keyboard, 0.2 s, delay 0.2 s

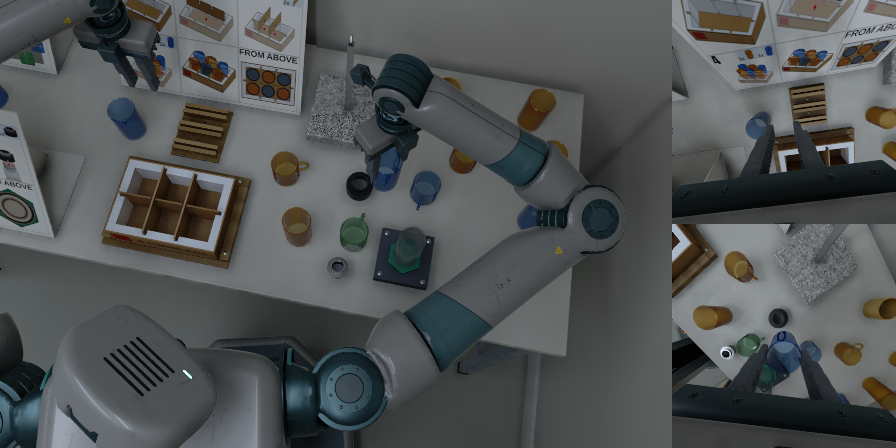R 103 962 450, 1 100 0, 83 -1 55, 57. L -367 962 622, 0 100 1, 98 0 -20, 34. Base. Camera 1150, 1 95 32, 100 -1 0

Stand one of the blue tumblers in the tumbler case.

R> a47 s4 x10
